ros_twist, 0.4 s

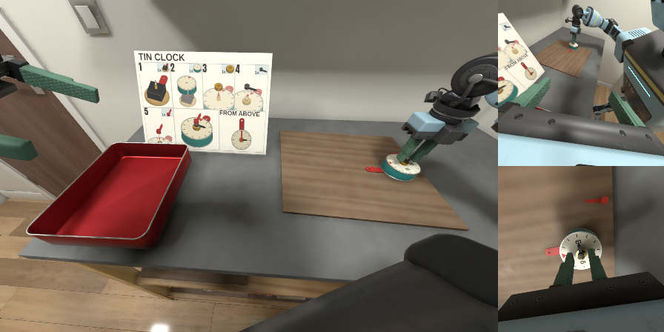R 409 -550 928, 0 0 -100, -36 -93 0, 27. L 452 135 1142, -17 -90 -41, -98 19 -2, 110. Base. Camera 215 -24 1237, 67 -21 -71, -30 -95 0

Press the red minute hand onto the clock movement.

right_twist: {linear: {x: 0.005, y: -0.008, z: 0.039}, angular: {x: -0.01, y: 0.00, z: 0.25}}
right_gripper: {position: 0.027}
left_twist: {linear: {x: 0.000, y: 0.000, z: 0.000}, angular: {x: 0.00, y: 0.00, z: 0.00}}
left_gripper: {position: 0.110}
cmd_vel: {linear: {x: 0.000, y: 0.000}, angular: {z: 0.000}}
